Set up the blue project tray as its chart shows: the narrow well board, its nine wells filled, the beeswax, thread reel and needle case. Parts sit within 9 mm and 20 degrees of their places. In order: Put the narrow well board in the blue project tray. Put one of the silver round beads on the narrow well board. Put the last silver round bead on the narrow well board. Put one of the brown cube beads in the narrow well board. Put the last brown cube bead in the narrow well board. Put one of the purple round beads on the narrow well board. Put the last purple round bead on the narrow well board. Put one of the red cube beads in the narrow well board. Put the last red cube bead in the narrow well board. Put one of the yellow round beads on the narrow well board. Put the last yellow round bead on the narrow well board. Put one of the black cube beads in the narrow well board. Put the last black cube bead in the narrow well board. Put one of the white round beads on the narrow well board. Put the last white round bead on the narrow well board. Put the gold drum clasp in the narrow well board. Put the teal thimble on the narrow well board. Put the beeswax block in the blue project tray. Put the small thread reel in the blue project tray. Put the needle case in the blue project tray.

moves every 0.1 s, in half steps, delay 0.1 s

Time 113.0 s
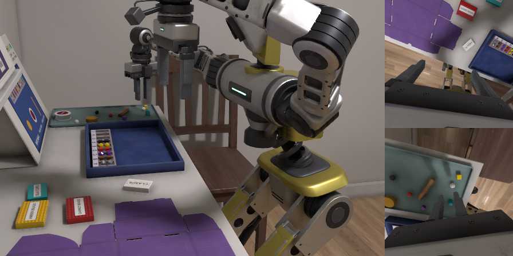C520 R458607619500600500579500561024e514579656 L490557452500600500462500592110e551527424

R501516504502504500500e514490503
R500510502e508492502
hold
hold
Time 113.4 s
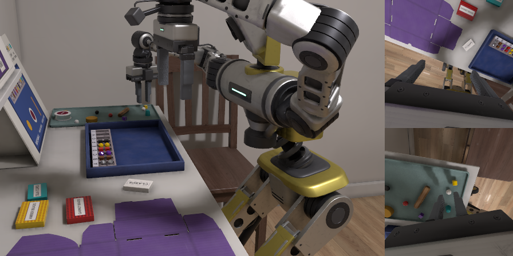C520 R458611621500600500582500557024e518577656 L490557452500600500461500592110e551528424

hold
R498518500
R498534500e512486503
R500534500e514486501
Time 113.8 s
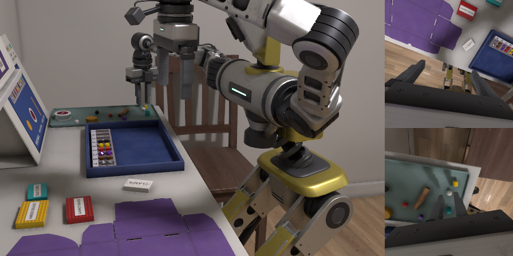C520 R458613621500600500582500557024e518576656 L490557452500600500462500592110e551528424

R500522500e512492501
R500512500
hold
hold
